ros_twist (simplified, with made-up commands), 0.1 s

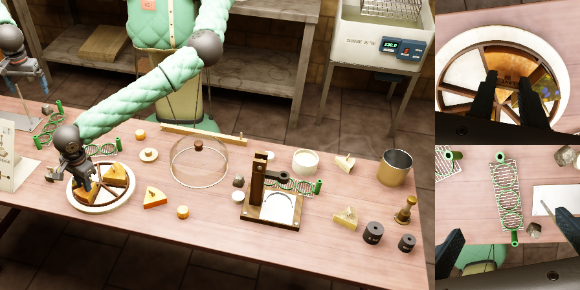R 607 -414 224, 0 0 -100, 0 -100 0, 110. L 914 -156 73, 0 0 -100, -51 -86 0, 26. Base. Camera 1754 325 1093, -72 -4 -69, -6 100 1

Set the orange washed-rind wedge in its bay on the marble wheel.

right_twist: {linear: {x: 0.000, y: 0.000, z: 0.000}, angular: {x: 0.00, y: 0.00, z: 0.00}}
right_gripper: {position: 0.110}
left_twist: {linear: {x: 0.000, y: 0.000, z: 0.000}, angular: {x: 0.00, y: 0.00, z: 0.00}}
left_gripper: {position: 0.043}
cmd_vel: {linear: {x: 0.000, y: 0.000}, angular: {z: 0.00}}
